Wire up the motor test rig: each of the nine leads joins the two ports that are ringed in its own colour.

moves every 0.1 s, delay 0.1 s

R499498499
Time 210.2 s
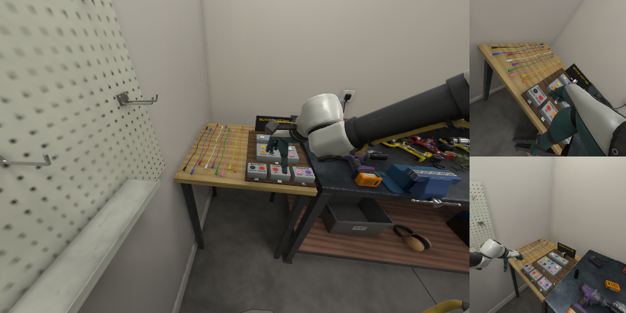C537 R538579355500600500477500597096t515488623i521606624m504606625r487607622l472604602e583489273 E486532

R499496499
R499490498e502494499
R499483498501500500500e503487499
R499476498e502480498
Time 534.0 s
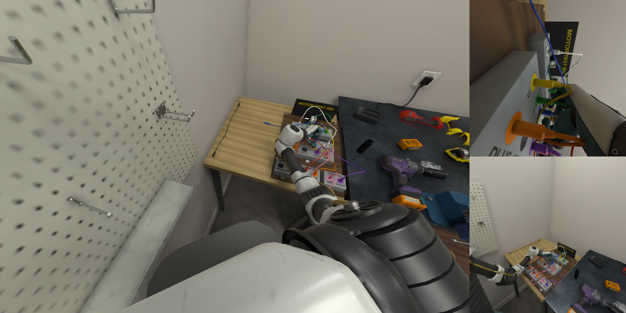C553 R606649385578559478535488593010t517529606i517566608m506543574r490541565l478539560e565618293 E478553

R493485502501500501500
R487472505503501503500i500499500r500500501
R484461508505501507500
R483456511507502511500
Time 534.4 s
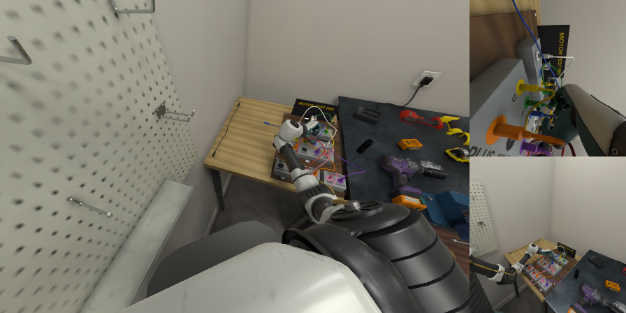C553 R602640387575563479537486592009t517529606i517565608m506543574r490540566l478539560e564617295 E478553

R483455512509502514500
R483459513509502515500
R484468513509501516500
R484478514509501517500
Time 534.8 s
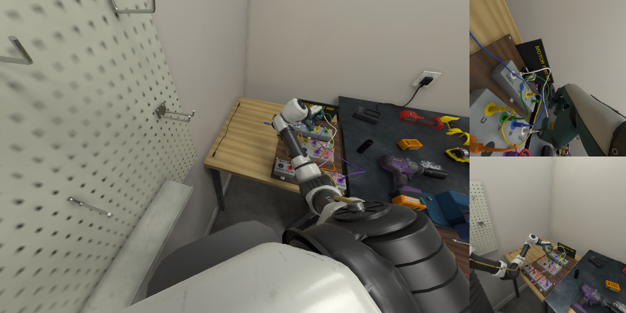C553 R596626392561578486542483589009t517529606i517565608m506543574r490540566l478539560e565613300 E478553

R485488514508501517500
R485496515508501517500
R486503515507500516500
R488507513507501515500
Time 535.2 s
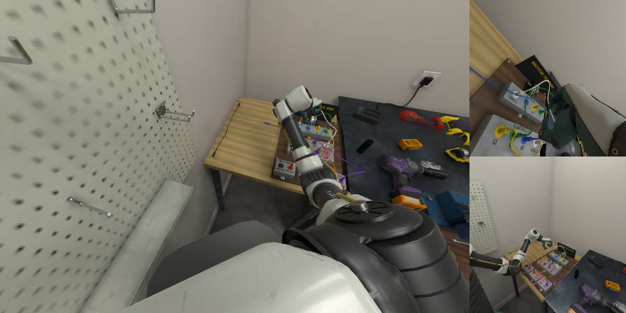C553 R589623399540591495547484587009t517529606i517565608m506543574r490540566l478539560e565609304 E478553

R492505507504501510500
hold
hold
hold
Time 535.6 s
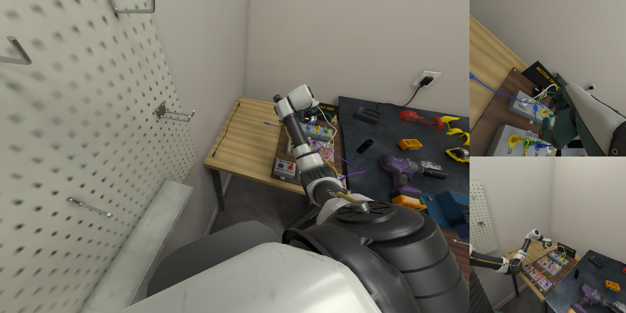C553 R586625402529596499549486586009t517529606i517565608m506543574r490540566l478539560e566608306 E478553

B502498505
B508492519
B515484536
B520480546
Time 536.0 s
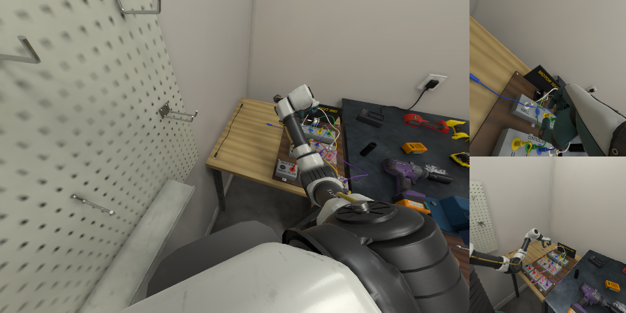C553 R586624403529596500549485586009t517529606i517565608m506543574r490540566l478539560e567608306 E478553

B519481543
B513487530
hold
hold
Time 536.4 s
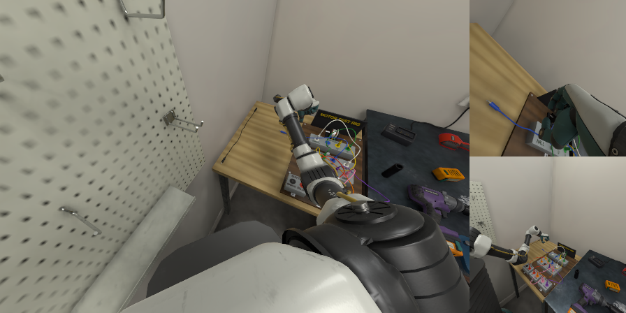C554 R585627401529596498549486586009t517529606i517565608m506543574r490540566l479539560e565608302 E478553

hold
hold
hold
hold
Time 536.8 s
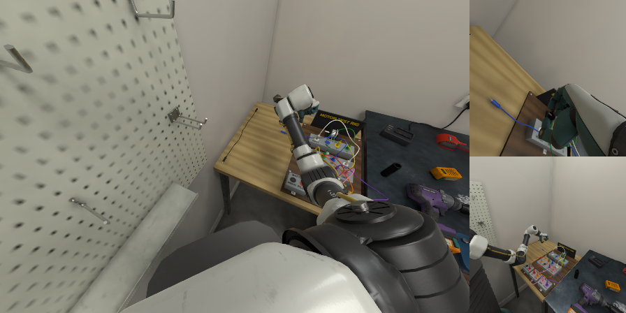C553 R586625403529596500549485586009t517529606i517565608m506543574r490540566l479539560e566608307 E478553

hold
hold
hold
hold
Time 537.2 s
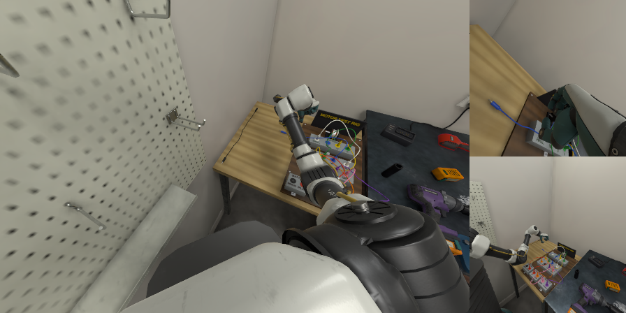C553 R586625402529596499549485586009t517529606i517565608m506543574r490540566l479539560e566608305 E478553

R496508504502500506500
R492519511505501513500
R491525514506501516500
R491527513506501517500
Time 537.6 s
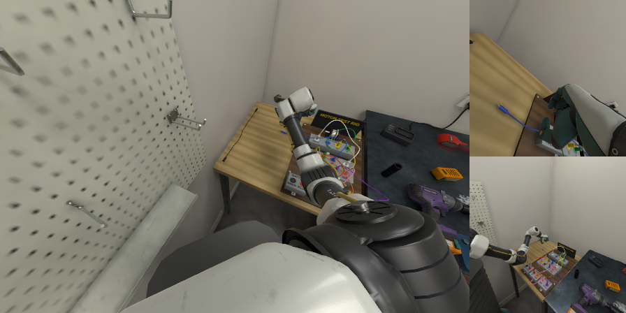C553 R583632407515599504552488585009t517529606i517565608m506543574r490540566l479539560e566608305 E478553

R490530512506501517500
R490531511506501517500
R491532510507501517500
R492531509507501517500
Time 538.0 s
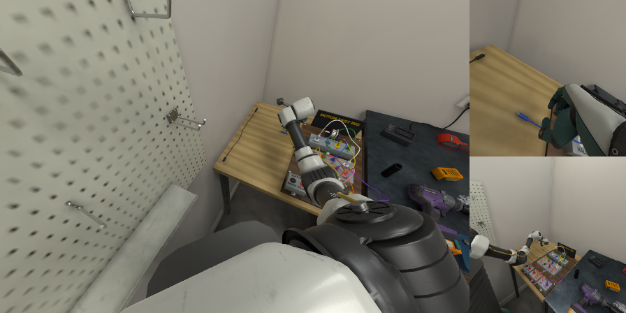C553 R578646412491599513555495583009t517529606i517565608m506543574r490540566l479539560e566609305 E478553

R492530508507501516500
R493527506506501514500
R495524503505501511500
R497517501503501507500
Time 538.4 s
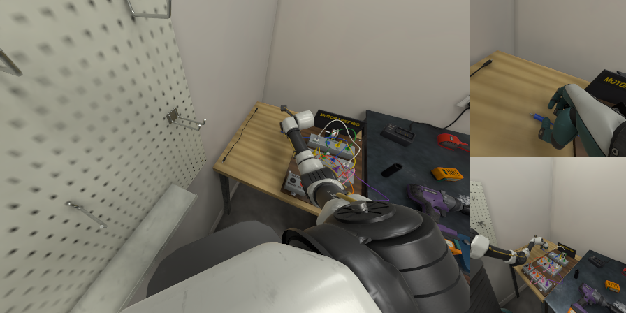C553 R575659416471593521557499582009t517529606i517565608m506543574r490540566l479539560e566609304 E478553

R498510500
R498503499501500501500
R499500499
hold
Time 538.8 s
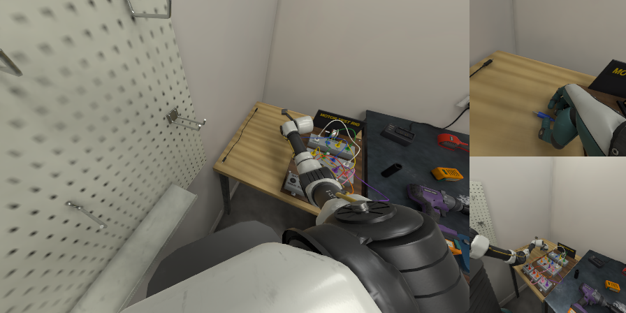C553 R574662416468592522557500582009t517529606i517565608m506543574r490540566l479539560e565609305 E478553

hold
R499498498
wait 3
R499503498
R499508497
R499508498
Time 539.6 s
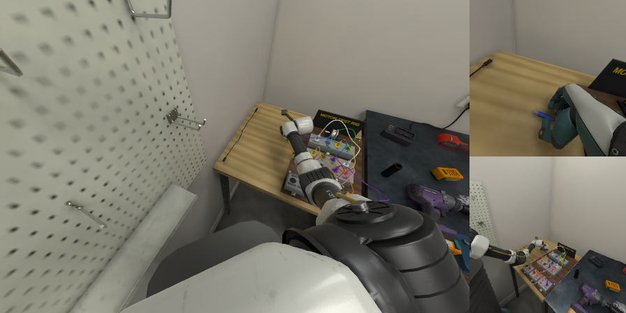C553 R574664416468592522557500582009t517529606i517565608m506543574r490540566l479539560e564610305 E478553

R499504499
R499501499
hold
R500499498
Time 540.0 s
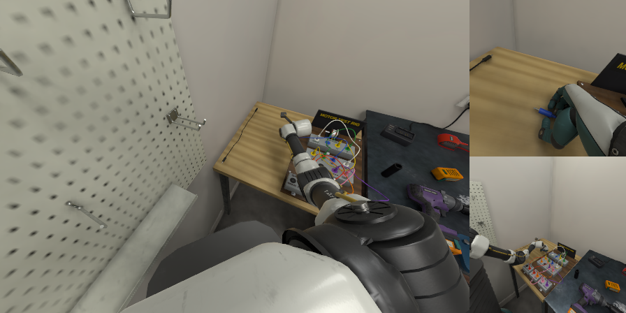C553 R574666416468592522557500582009t517529606i518565608m506543574r490540566l479539560e563609305 E478553

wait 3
Rt500504500i501495500
R500500499
Ri501495500
Rt499503500i500495500
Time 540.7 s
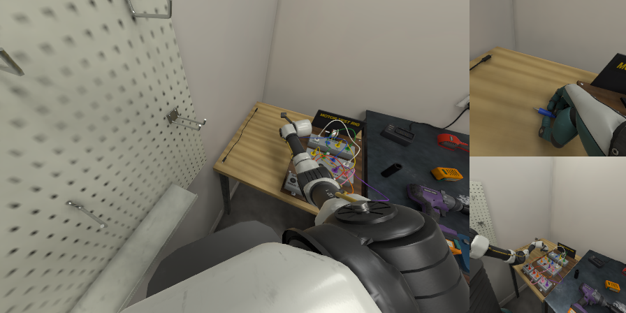C553 R574666416468592523557500582004t518532606i518561608m506543574r490540566l479539560e563609306 E478553

Ri500495500
Rt499498500i500495500
R499500498t500500499i500499499
Rt501505498i501496497m500500497r500500498l500501498
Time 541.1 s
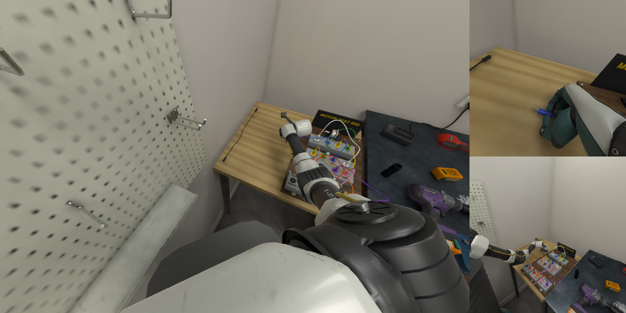C553 R574666416468592523557500582002t518533606i519556608m507543574r490540566l479539560e563609306 E478553

Rt501510496i501493495r500500497l501500497
Ri502492496m500500497l501501497
R499497499500500499500t501510495i502491495m500500497r500500497l501501497
R501486499499500497500t501513493i502488493m500500497r500500497
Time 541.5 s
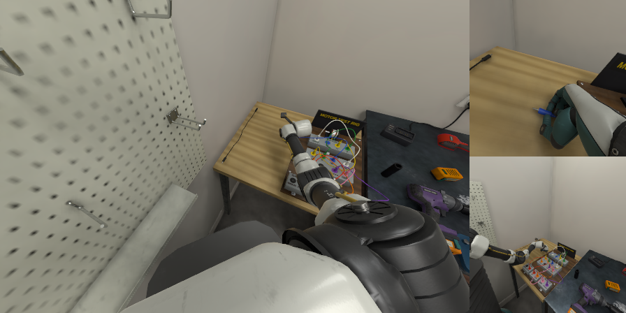C553 R574666416468592522557500582000t518535605i519556607m507543571r490540563l479540557e563609305 E478553

R503473500499499495500t501511494i501489493m500500497l500500498
R508461501498498490500t501511495i501488494m500500497r500500497l500500498
R513457500497497486500t501507497i497492497m500500497l500500498
R516455499496497483500i497494497m500500497r500501497l500501498
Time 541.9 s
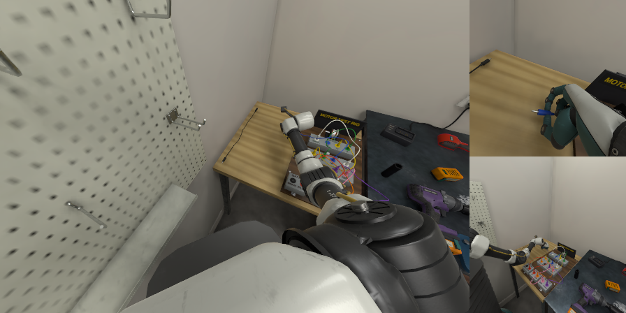C553 R577655416478596519556496583000t517535606i521555607m507543567r490540560l479540554e565609305 E478553

R518456497496497482500m500500497r500501497l500501498
R520456495495497481500i502493496
R521459492495497481500m500501498r500501498l500501499
R523461489495497482500l500501499
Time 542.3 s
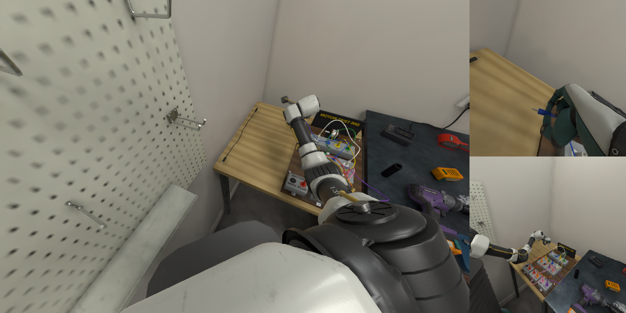C553 R588636414507599512549486586000t518535606i520556608m507544564r490541556l478541551e569605307 E478553

R524465486494498482500t502508496m500501499r500502499
R527469484494499482500t502507496i500493496
R527474482493499482500t502508496
R527479480492499482500t501507497
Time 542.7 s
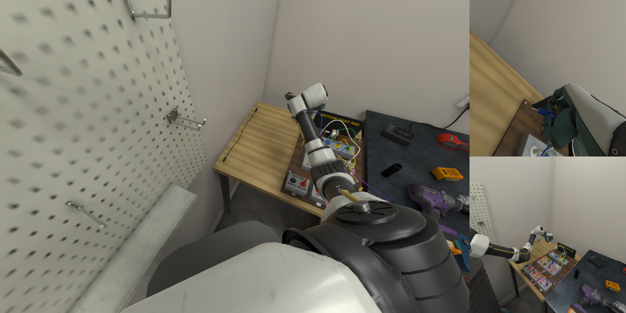C553 R598624409529596505543483588000t518535606i520556608m507545563r490543556l478542551e572603307 E478553

R527483479492499482500
R528487478492499482500
R527493478491499483500
R527501478490499483500
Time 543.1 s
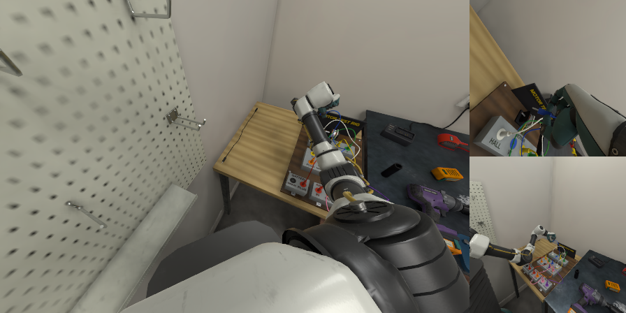C553 R611618400552585494537483591000t518535606i519556608m507545563r490543556l478542551e578603304 E478553

R525509478490499484500
R523521478490499484500
R520532480490498486500
R516540483490497488500
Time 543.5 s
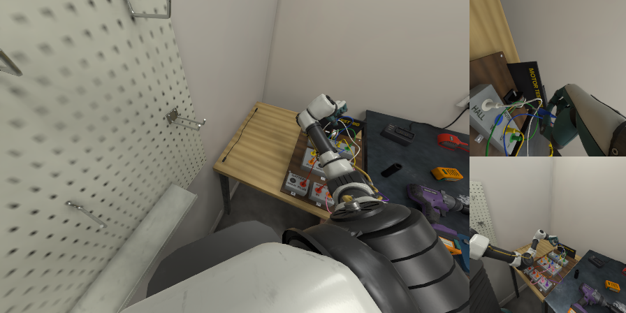C553 R623626390572567483532490594000t518535606i519556608m507545563r490543556l478542551e583605296 E478553

R512541486492497491500
R506535491495498495500
R502527495498499498500
R500515498
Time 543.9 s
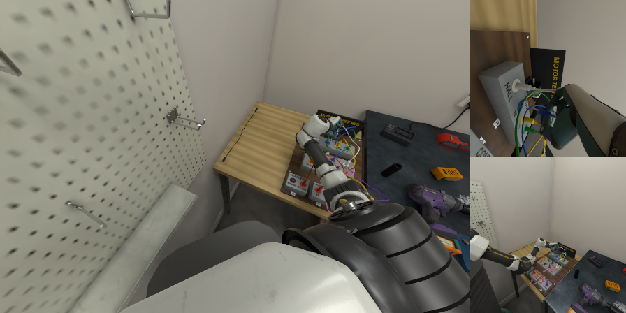C553 R627641386578559480528495596000t518535606i519556608m507545563r490543556l478542551e581610293 E478553

R499506498
R499500499
R499499499
hold
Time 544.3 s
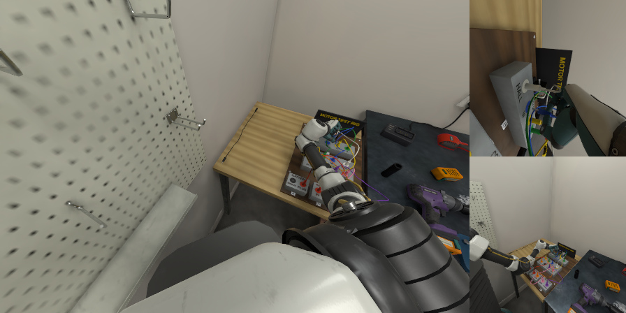C553 R627643386578559480528495596000t518535606i519556608m507545563r490543556l478542551e580610292 E478553

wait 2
R500501500t500508496i501492496
R501503500499500500500
R501504500
R500504500
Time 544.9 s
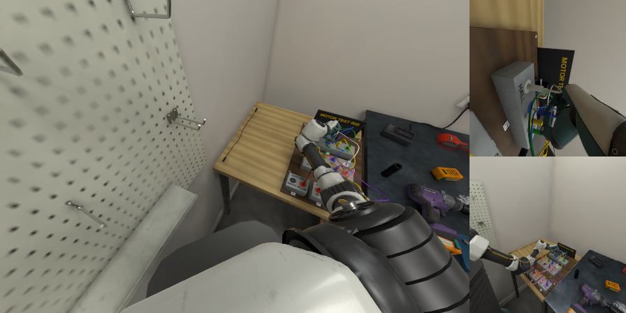C553 R628645386578559479528496596000t517535606i519556608m507545563r490543556l478542551e579610293 E478553

R499504499
R498502499
R498501499
R497500500
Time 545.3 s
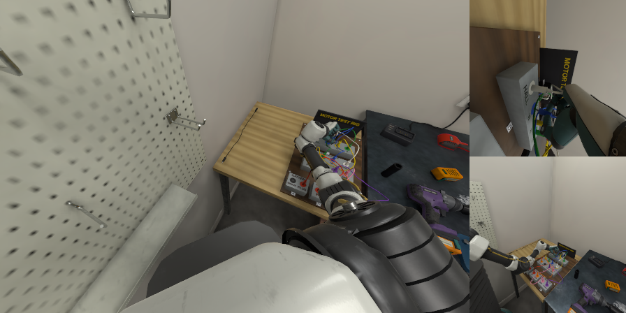C553 R628647386578559480528496596000t517535606i519556608m507545563r490543556l478542551e578611293 E478553

R496499500
R495499500t501511495i502490494
R495499500t502512494i503488493
R495499500t502514493i503486492
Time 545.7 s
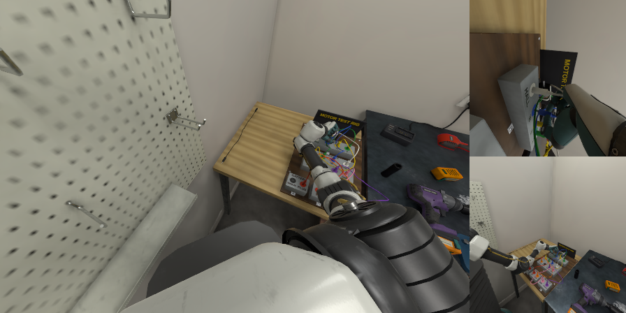C553 R626647387578559480528496596000t517535606i519556608m507545563r490543556l478542551e577611294 E478553

Rt503516491i504484490
Rt503518490i504483489
Rt503519489i504482487
hold
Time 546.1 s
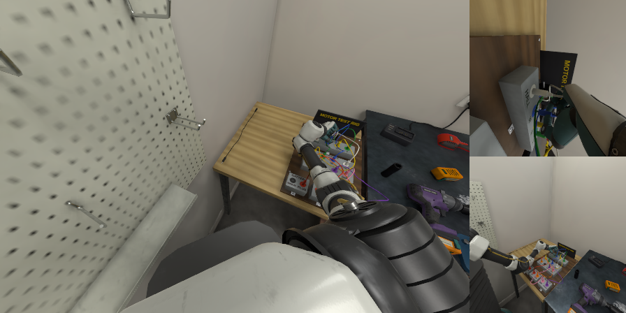C553 R626647387578559479528496596000t516536606i518556609m507545563r490543556l478542551e577611294 E478553

Ri504481487
hold
hold
hold
R498499498500501500500t504521486i505478484
